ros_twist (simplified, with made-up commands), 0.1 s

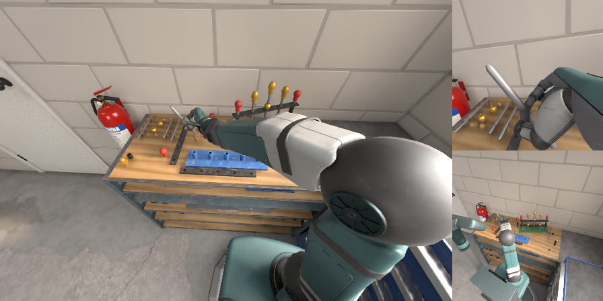R 463 462 200, 8 80 -60, 98 5 19, 2, tips 18 34 107, 19 56 108, 6 45 62. Base. Head 13 49. Camera 16 190 595, 64 14 -75, 22 -98 0

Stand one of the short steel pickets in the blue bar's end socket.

twist: {linear: {x: -0.064, y: -0.041, z: 0.006}, angular: {x: 0.68, y: 0.28, z: -0.14}}
gripper: {position: 0.000}
thumb: {thumb_x: 0.000, thumb_y: 0.000, thumb_z: 0.000}
index: {index_x: 0.000, index_y: 0.000, index_z: 0.000}
middle: {middle_x: 0.000, middle_y: 0.000, middle_z: 0.000}
cmd_vel: {linear: {x: 0.000, y: 0.000}, angular: {z: 0.00}}
head: {pan: 0.00, tilt: 0.00}
